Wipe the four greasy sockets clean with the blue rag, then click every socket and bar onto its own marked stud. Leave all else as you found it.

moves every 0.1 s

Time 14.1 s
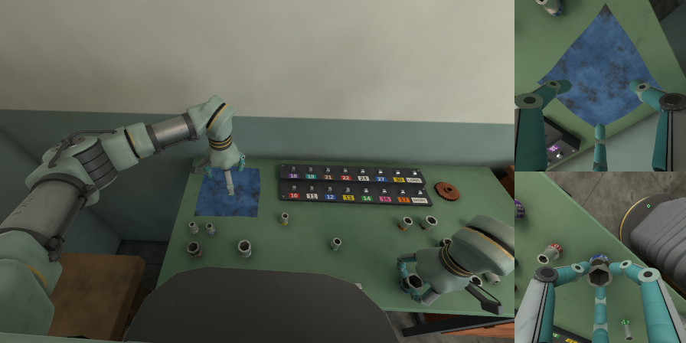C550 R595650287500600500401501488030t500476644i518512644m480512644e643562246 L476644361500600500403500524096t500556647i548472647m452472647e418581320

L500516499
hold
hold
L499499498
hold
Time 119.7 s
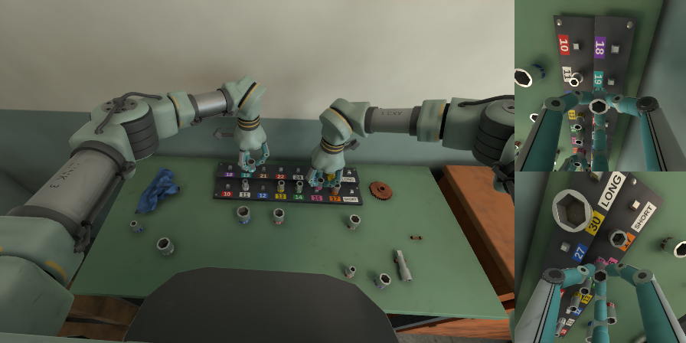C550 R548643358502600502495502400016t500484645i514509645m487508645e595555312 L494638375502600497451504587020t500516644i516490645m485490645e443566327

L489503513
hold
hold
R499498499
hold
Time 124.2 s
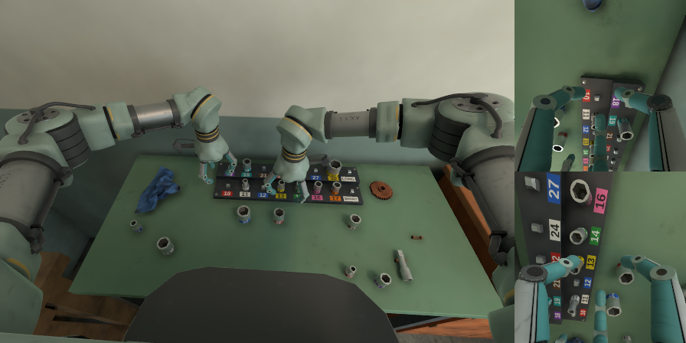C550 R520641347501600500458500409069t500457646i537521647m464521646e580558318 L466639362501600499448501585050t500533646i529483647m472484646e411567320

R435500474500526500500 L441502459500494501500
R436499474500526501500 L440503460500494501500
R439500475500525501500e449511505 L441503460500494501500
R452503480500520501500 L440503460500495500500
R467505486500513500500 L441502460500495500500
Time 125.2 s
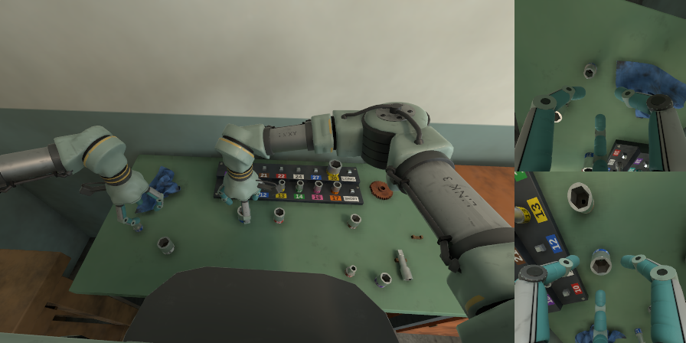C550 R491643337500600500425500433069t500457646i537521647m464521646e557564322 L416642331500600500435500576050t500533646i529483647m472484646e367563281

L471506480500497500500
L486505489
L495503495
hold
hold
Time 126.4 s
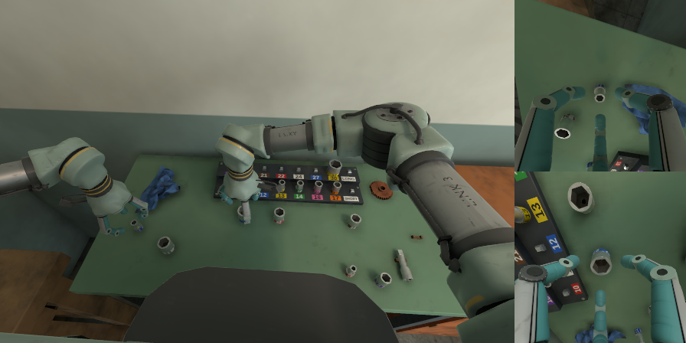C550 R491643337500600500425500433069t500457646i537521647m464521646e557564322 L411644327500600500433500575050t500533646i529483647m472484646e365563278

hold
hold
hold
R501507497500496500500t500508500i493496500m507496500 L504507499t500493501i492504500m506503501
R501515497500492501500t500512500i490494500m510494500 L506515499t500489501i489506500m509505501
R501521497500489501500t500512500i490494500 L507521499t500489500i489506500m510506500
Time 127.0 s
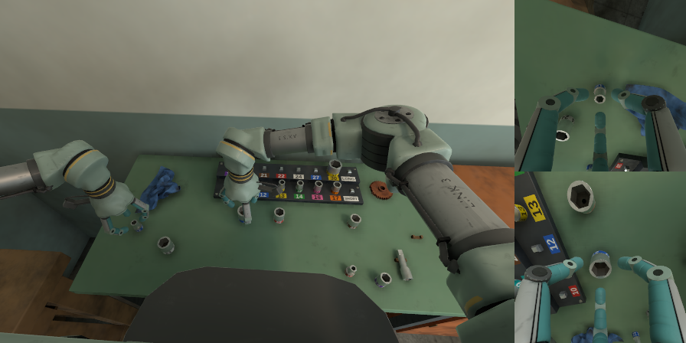C550 R491646336500600499429500430054t500465647i530518647m470518646e557565321 L412647327500600500433500575036t500525647i522487647m477487647e366564279

R501520498500488501500t500512500i489494500m510494500 L505520499t500487500i489507500m511506500
R501513498501488500500t500505500i496497500m504498500 L502513499t500495498i494504497m506504497
R500507498501488500500t500511496i486492494m513492495 L501507499t500482491i479512487m521512487
Rt500503500i497498500m502499500 Lt500496500i496502500m504502500
Rt500502500i498499500 Lt500488495i486509493m513507494
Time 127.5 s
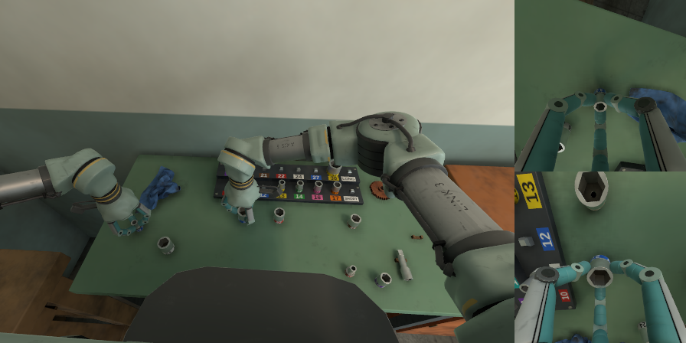C550 R491650336500600500440500420035t500475646i522512646m477513646e556568321 L413652327500600500433500575014t500515646i513492645m487493645e367567280

Rt500515494i481489491m520489491 Lt500479488i474516481m524514483
Rt500530483i464479473m537479474 Lt500470479i465522467m534520469
Rt500534478i459477465m542476465 Lt500473481i468521470m531518472
Rt500531481i462479469m538478469 Lt500476485i471519476m528516478
Rt500528484i464481473m535480473 Lt500474482i468521471m531518473
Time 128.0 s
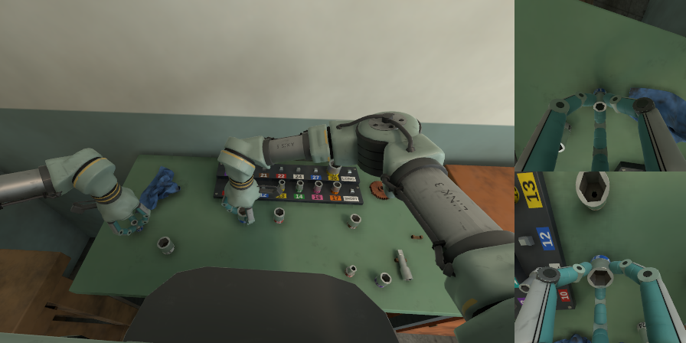C550 R491651336500600500440500420030t500478645i520511645m479512645e556568321 L413652327500600500433500575011t500514645i511492645m489493644e367567280

Rt500527485i465481474m534480474 Lt500471479i465523465m534520468
Rm534480475 Lt500469478i464524463m535521466
Rt500526485i466481475 Lt500473482i468522470m531518473
Ri466482475 Lt500478487i473519478m526515480
Rt500526486m534481476
R501495499 L502495499t500477485i471520475m528516478
R501488499 L505489501500501501500t500473482i468522470m531518473
R504475501 L518485505500503501500t500474482i469522471m530517474
R510461505500501500500 L537485512500506501500t500478487i474519478m526514481e518499531
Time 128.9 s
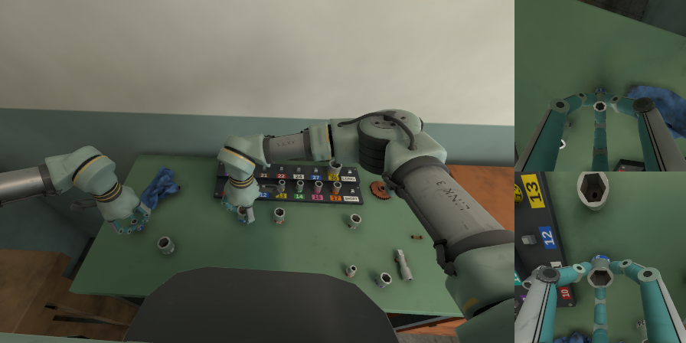C550 R491648336500600500440500420030t500478645i520511645m479512645e556567321 L414650328500600500434500575011t500514645i511492645m489494644e368566281

R522458513500504500500 L555488518499508500500
R537467523500507500500 L566491522499510500500
R550481531500510500500t500525486i466482476m533481476 L570493525499510500500
R556491536500511500500 L571493525500510500500
R558495537500511500500 L571493524500510500500
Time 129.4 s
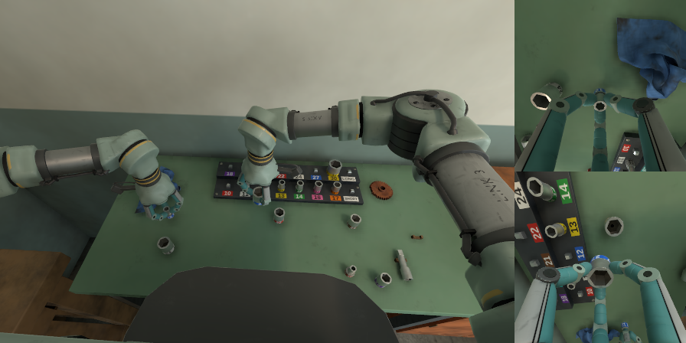C550 R507637347500600500432500427031t500478645i520511645m479512645e571558320 L441647337500600499445501584011t500514645i512492645m489493644e386569303

R558496537500511500500 L570493523500510500500
R558497536500511500500 L570493523500511500500i474519478m525514481
R558497536500511500500 L570493523500511500500
R558497537500511500500 L570493524500511500500t500478487
R558497537500511500500 L571493524500510500500m524514482
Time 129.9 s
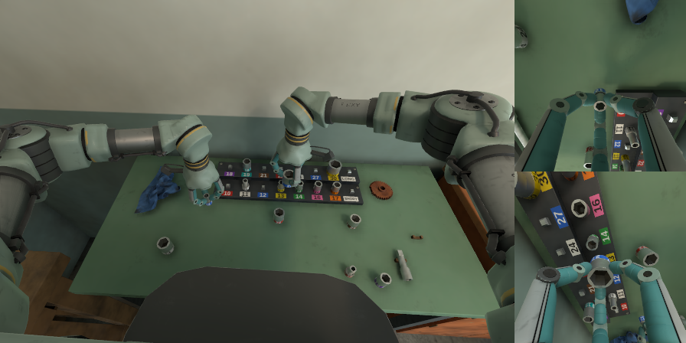C550 R527637360500600499423499437031t500478645i520511645m479512645e581557318 L466645346499600498457501590011t500514645i512493645m489493644e404570317

R557496537501511499500 L570494524500510500500
R555497535501511499500 L570494524500510500500
R547498529501509499500 L569493523500510500500
R534502520500507500500 L568493523500510500500
R520504511500504500500 L558496519501509500500t500475484i472521474m528515478
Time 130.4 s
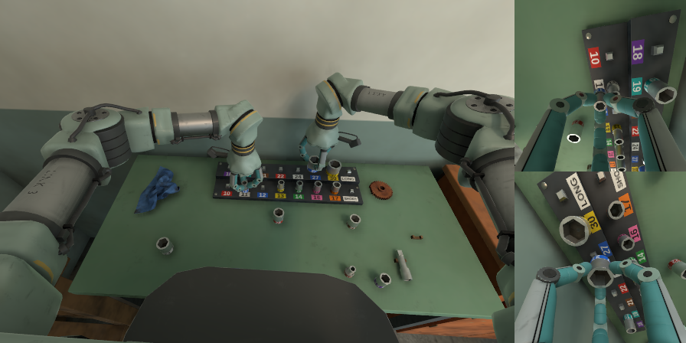C550 R547637374500600500415500448031t500478645i520511645m479512645e584558316 L493643356498600498470502595011t500514645i512493645m489494644e432569326

L543500514501507500500t500476485i472521475m527515479
L525503507t500475484i472522474m528515478
L511502503t500478487i475520479m524514483
Ri466483475m534481475
hold
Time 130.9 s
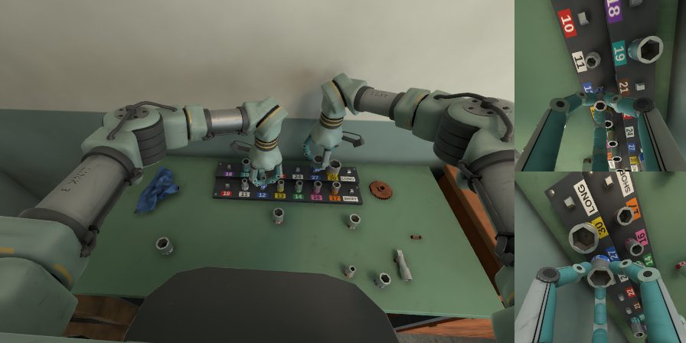C550 R550638375500600500414500449031t500478645i520511645m479512645e584559316 L505644360498600498476501597011t500514645i512493645m489493644e446569327

hold
hold
Lt500478487i475518479m522513483
hold
L498498498
R498497498 L497498498
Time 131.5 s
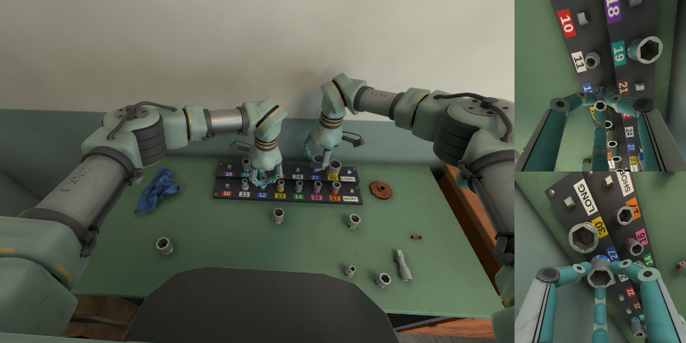C550 R550638375500600500414500449030t500478645i520512645m479512645e584559316 L505644360498600498476501597011t500514645i513493645m490494644e446570327

hold
hold
hold
hold
R499502497 L500500498501499501500t501479487m521513484
R498507496500501501500 L500502498502497502500
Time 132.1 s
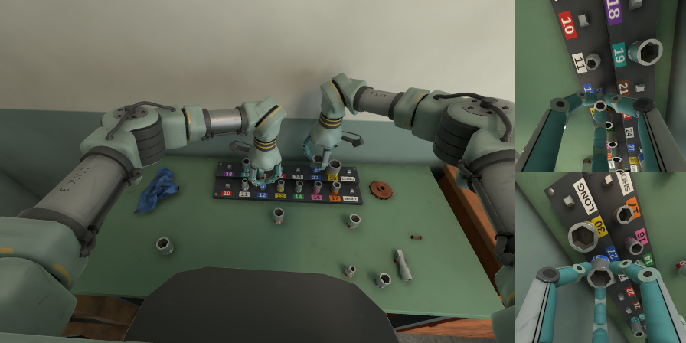C550 R549639375500600500414500450030t500478645i520512645m479512645e584559316 L505644360497600499475500597012t500515645i512494645m489494644e446570327

R498512496 L500504498503496502500
R499514497 L500506498503496502500
R499514498 L500509498t501478487i475519479m522513484
R498514498t500525487i465483475m535481474 L500512498
R499515498 L499514499
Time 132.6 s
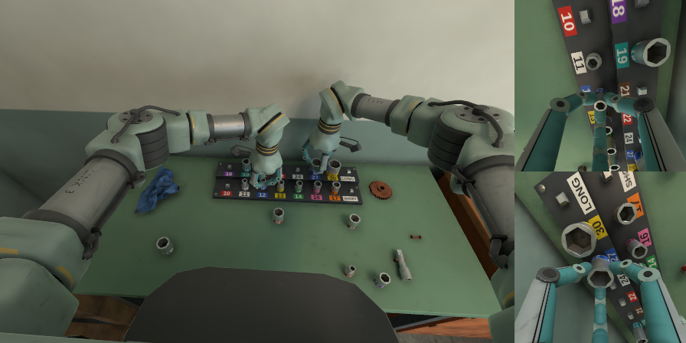C550 R549642376499600500413499450030t500478645i520512645m479512645e583562317 L505647361496600502472497596011t500515645i513494645m489494644e447571327

R499517497t500526486i464483474m536480472 L498516499t501476485i473519477m524514482
R499517497t500527484i466480474m535480474 L498518499t501473482i469521472m527516478
R498512498 L498518499t501470479i466522467m530518474
R498508498t500529483i465479473m536480473 L498518498t500468477i462521464m534520467
R498503498t500531482i463479471m538479471 L499514499t500467475i461521461m535520464
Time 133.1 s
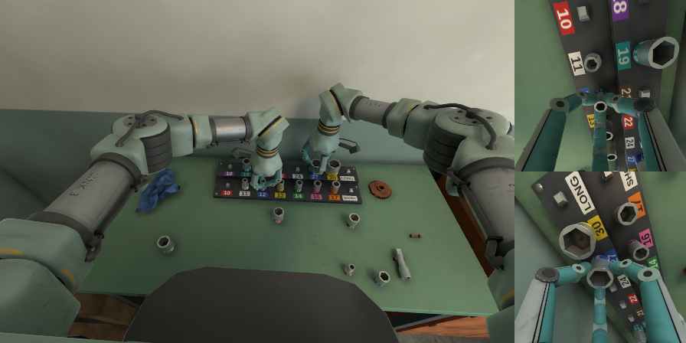C550 R549644377499600501413500450030t500477644i520511644m479511645e582564319 L505649362496600503471496596010t500514645i512494644m490494643e448573328

R499499498t500532480i461478468m539478468 L498508498t500466474i460522460m536521463
R499496498 L498503498t500465473i460523458m536522462
R498496498 L498499497
R498496498 L498495497
hold
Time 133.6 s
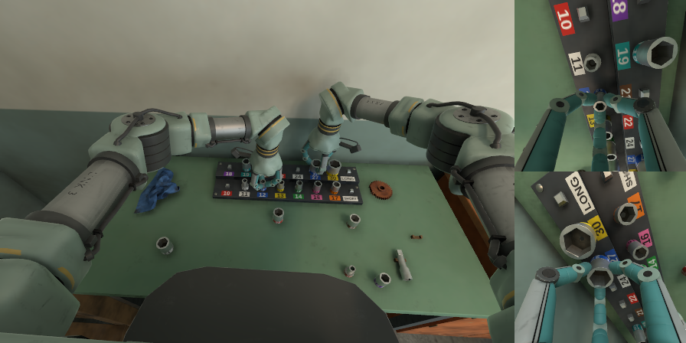C550 R549643375499600499413499450030t500477644i520511645m479511645e583562316 L505649360495600501472497596010t500514644i512493644m490494643e447572326

hold
Lt500468477i462522463m534520466
L498496498t500465473i460523457m537522460
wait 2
R498498498t500517492i478487487m523487488 L498497498t500480489i476514483m522513484
Rt500501500i499500500m501500500 Lt500501500i499500500m501500500
R498496498t500499500i501501500m499501500 L498496498t500502500i501500500m499500500
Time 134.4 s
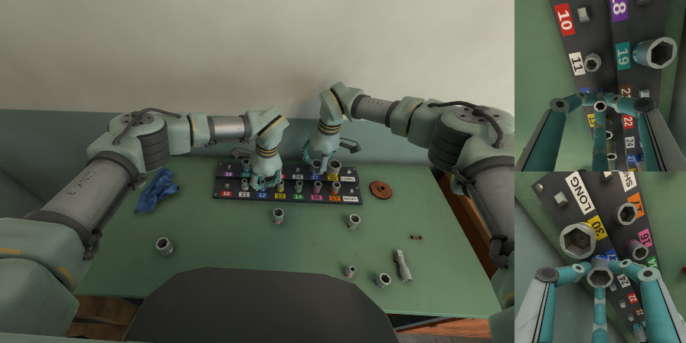C550 R549643375499600500413499450032t500476645i521511645m479512645e583562316 L505648360496600502472497596012t500515645i512493645m489493644e446572326

R499494498t500498500i502501500m498501500 L498493498t500502500i502499500m498499500
R499487498t500497499i502502499m498501499 L499486499t500502499i502498499m498498499
R499480497t500492500i508505500m493504500 L498480498t500505500i506496500m495497500
R497479494t500486501i511507501m490506501 L495479496500499500500t500507500i506496501m493496501
R493483489t500489501m491506501 L488483490500497500500t500505501i506497501m493496502
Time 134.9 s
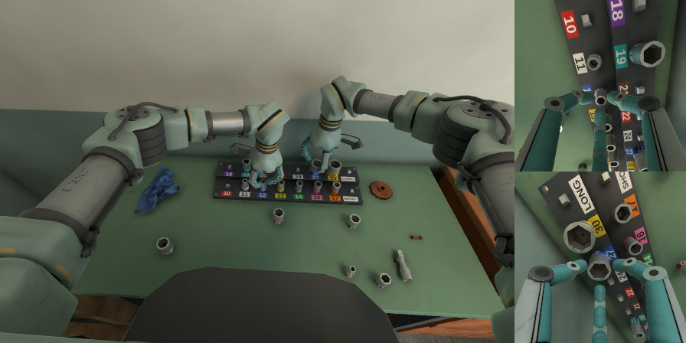C550 R549638375499600500413499450048t500467645i528515645m472515646e585559316 L504644360496600502472497596025t500522645i518489645m484490644e446569327

R483491477t500494501i506504501m494504501 L474489481500495500500t500503501i504498501m495497502
R472495465 L460494471500493499500
R463499454 L448497463500491499500
R458500448500500499500 L443498459500490499500
R457500446 L441498457499489499500
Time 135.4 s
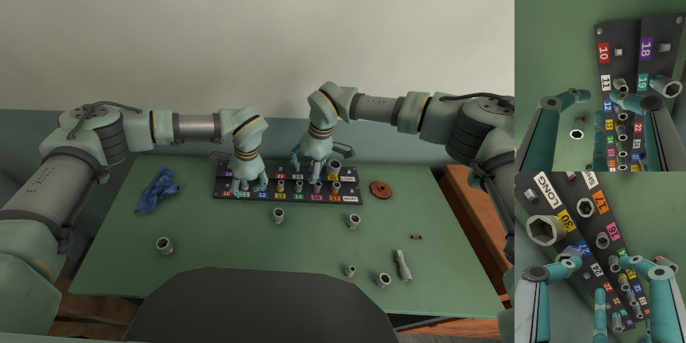C550 R537637360500600500413500450062t500461646i534519646m466519646e588557315 L487641348496600502461497592033t500525646i521487646m479488646e421568324

R457501446 L441498457499489499500
R458501446500500500500 L441499457499489499500
R459502447 L442499457499490499500
R462505452 L442499457499490499500
R467509459 L442498457499490499500
